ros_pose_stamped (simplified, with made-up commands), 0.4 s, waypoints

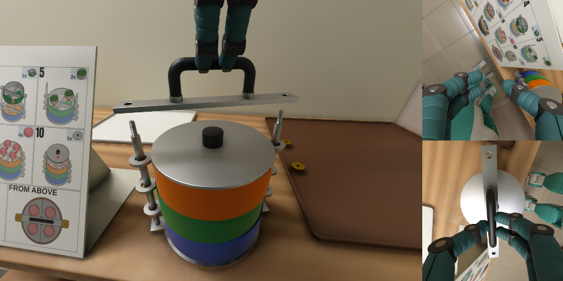R 387 -6 252, -1 0 -100, -98 -20 1, 6, tips 0 -12 145, 12 11 146, -12 10 147. L 342 255 335, 0 0 -100, 76 -65 0, 25, tips 0 22 146, 12 -21 147, -12 -21 146. Base. Head -1 30. Camera 199 -1 261, 87 -1 -50, -1 -100 0
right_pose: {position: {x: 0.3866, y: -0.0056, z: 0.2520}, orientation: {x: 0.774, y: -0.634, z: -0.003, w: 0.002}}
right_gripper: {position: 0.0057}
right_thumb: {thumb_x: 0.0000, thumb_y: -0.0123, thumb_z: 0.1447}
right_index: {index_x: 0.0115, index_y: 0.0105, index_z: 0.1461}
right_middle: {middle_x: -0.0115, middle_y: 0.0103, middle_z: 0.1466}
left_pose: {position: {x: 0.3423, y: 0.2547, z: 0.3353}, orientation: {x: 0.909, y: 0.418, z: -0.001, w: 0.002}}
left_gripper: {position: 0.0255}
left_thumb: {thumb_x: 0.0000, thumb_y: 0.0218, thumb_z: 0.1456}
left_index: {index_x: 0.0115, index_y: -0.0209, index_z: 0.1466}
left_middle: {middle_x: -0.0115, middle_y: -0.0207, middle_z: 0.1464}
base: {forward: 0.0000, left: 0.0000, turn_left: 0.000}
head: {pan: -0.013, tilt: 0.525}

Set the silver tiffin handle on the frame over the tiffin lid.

right_pose: {position: {x: 0.3857, y: -0.0053, z: 0.2472}, orientation: {x: 0.774, y: -0.634, z: 0.000, w: 0.000}}
right_gripper: {position: 0.0000}
right_thumb: {thumb_x: 0.0000, thumb_y: 0.0020, thumb_z: 0.1383}
right_index: {index_x: 0.0115, index_y: -0.0001, index_z: 0.1415}
right_middle: {middle_x: -0.0115, middle_y: -0.0009, middle_z: 0.1418}
left_pose: {position: {x: 0.3423, y: 0.2550, z: 0.3351}, orientation: {x: 0.909, y: 0.418, z: -0.002, w: 0.001}}
left_gripper: {position: 0.0256}
left_thumb: {thumb_x: 0.0000, thumb_y: 0.0212, thumb_z: 0.1457}
left_index: {index_x: 0.0115, index_y: -0.0207, index_z: 0.1467}
left_middle: {middle_x: -0.0115, middle_y: -0.0206, middle_z: 0.1464}
